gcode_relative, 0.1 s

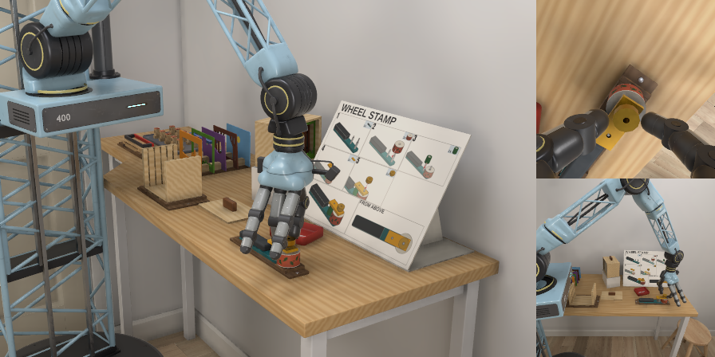R 758 99 78, 0 0 -100, 34 -94 0, 32, tips 0 -29 176, 30 124 157, 0 26 178, -30 124 157. Base. Camera 1678 -856 609, -68 67 -30, 70 71 0

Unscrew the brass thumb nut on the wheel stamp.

G91 G1 X0.0 Y0.0 Z0.0 A0.1 B0.0 C-5.3 S23.3
M100 (thumb) 0.0 1.6 -0.2
M100 (middle) 0.0 -1.1 0.0
